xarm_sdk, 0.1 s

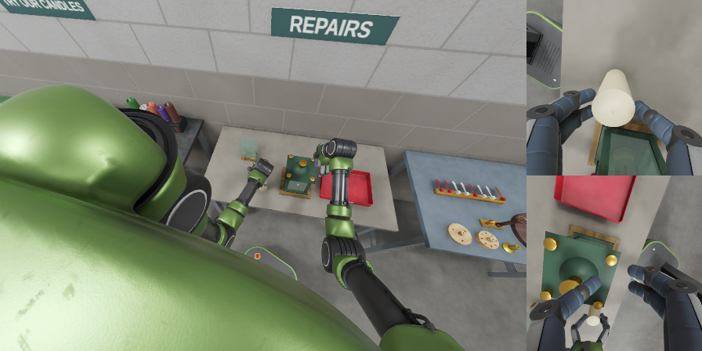R 590 50 296, -5 -5 -100, -71 -70 7, 33, tips 0 -26 145, 12 25 146, -12 25 146. L 480 288 121, -3 -1 -100, 86 50 -3, 45, tips 0 32 146, 12 -31 147, -12 -30 147. Base. Camera 89 37 1018, 40 26 -88, 54 -84 0
right.set_servo_cartesian([589.6, 49.9, 295.9, 176.2, -0.1, -45.2])
right.set_gripper_position(226)
right.move_thumb(0.0, -25.5, 145.1)
right.move_index(11.5, 25.0, 146.3)
right.move_middle(-11.5, 25.0, 146.3)
left.set_servo_cartesian([479.8, 288.0, 121.2, -178.3, -0.1, 120.2])
left.set_gripper_position(303)
left.move_thumb(0.0, 31.6, 145.5)
left.move_index(11.5, -31.1, 146.8)
left.move_middle(-11.5, -29.8, 146.6)
base.move(0.0, 0.0, 0.0)

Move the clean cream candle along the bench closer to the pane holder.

right.set_servo_cartesian([589.5, 50.0, 295.9, 176.2, -0.1, -45.2])
right.set_gripper_position(230)
right.move_thumb(0.0, -25.8, 145.1)
right.move_index(11.5, 24.9, 146.1)
right.move_middle(-11.5, 24.9, 146.1)
left.set_gripper_position(174)
left.move_thumb(0.0, 16.6, 141.5)
left.move_index(11.5, -18.7, 144.3)
left.move_middle(-11.5, -18.8, 144.1)
base.move(-0.1, 0.2, 0.0)
